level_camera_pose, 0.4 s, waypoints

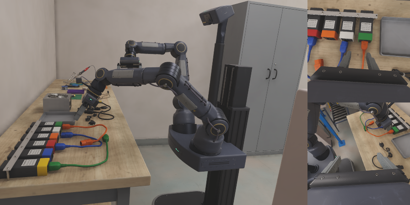R -129 165 1310, 5 68 -73, -100 7 0, 110. L -332 336 1027, -52 83 -21, -27 7 96, 45. Camera 411, 2 23 97, 100 -7 0
R468541578505568427400507500110 L417584507448583479473507596045

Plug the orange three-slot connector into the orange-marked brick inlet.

R468541577 L410588509455588488474500597045
